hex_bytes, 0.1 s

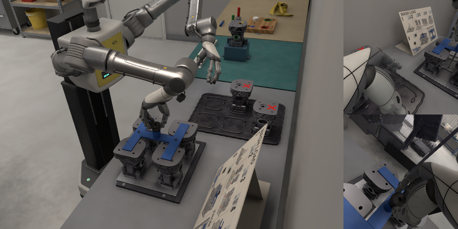R -100 688 875, 0 100 0, -99 0 11, 27, tips 15 30 133, 26 74 135, 6 73 135, -11 69 131. L 85 682 1201, -46 82 -34, -59 1 81, 104, tips 9 10 133, 24 -110 136, 6 -112 136, -11 -112 132. Base. Camera 885, -4 59 80, 100 6 0

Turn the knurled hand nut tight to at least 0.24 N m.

8047FD7FA8077FAAA7E107F77DF80C80381A80D80081080E800800800800800800800800800000800800800800800800800800800800800800800800800
